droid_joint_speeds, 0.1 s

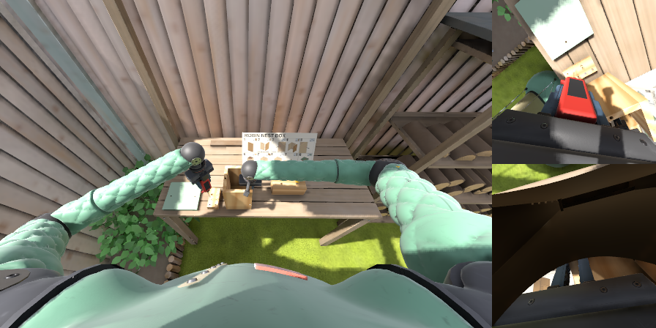R joints 54 32 -93 110 44 -80 -96, 592 -21 847, 15 -1 -99, 0 100 -1, 15. L joints 28 47 -51 127 52 -101 -73, 541 198 974, 0 0 -100, 71 -71 0, 42. Torso joints 891. Base. Head 0 52. Camera 139 2 1643, 61 0 -79, 0 -100 0

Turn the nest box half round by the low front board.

[0.00, 0.00, 0.00, 0.00, 0.00, 0.00, 0.00, 1.00, 0.00, -0.02, -0.02, -0.08, -0.04, 0.05, -0.04, 0.71, 0.000, 0.000, 0.000, 0.00, 0.00, 0.00]
